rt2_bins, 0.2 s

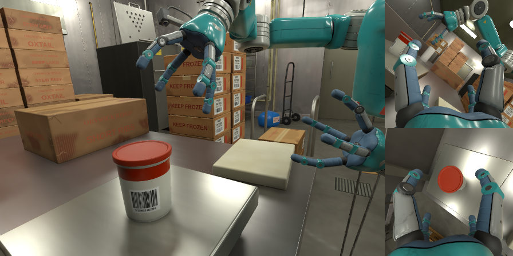R 631 -59 305, 56 20 -80, -75 -28 -60, 126, tips 0 -67 123, 68 0 124, 0 76 122, -68 0 124. L 370 -35 212, 80 -43 42, -38 19 91, 126, tips 0 70 123, 69 0 123, 0 -69 123, -69 0 123. Camera 677 294 326, -19 -95 -25, -98 21 -5

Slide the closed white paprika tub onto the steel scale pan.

1 128 128 128 128 128 128 0 128 128 128 128 128 128 128 128 128 128 128 128 128 128 128 128 128 128 2 128 128 128 128 128 128 128 128 128 128 128 128
